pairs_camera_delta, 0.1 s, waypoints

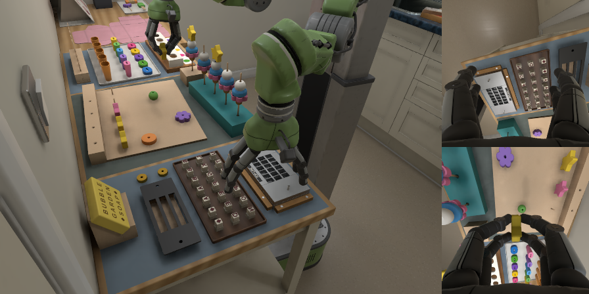R -185 -314 986, -14 80 58, -89 16 -43, 9, tips 18 -11 146, 18 14 146, -18 13 146, -18 -13 146. L 85 59 607, -2 77 64, -99 9 -13, 126, tips 18 74 147, 18 -74 147, -18 -74 147, -18 74 147. Base. Camera 576, 2 -77 -64

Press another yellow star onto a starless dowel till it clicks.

R: position x=+87 y=-45 z=+0 rotation rx=+0.2 ry=+0.2 rz=-0.5 grip=-9 thumb thumb_x=+0 thumb_y=+30 thumb_z=-19 index index_x=+0 index_y=-42 index_z=-29 middle middle_x=+0 middle_y=-42 middle_z=-30 ring ring_x=+0 ring_y=+42 ring_z=-30 | L: position x=+0 y=+0 z=+0 | base forward=+0 left=+0 turn_left=+0.0
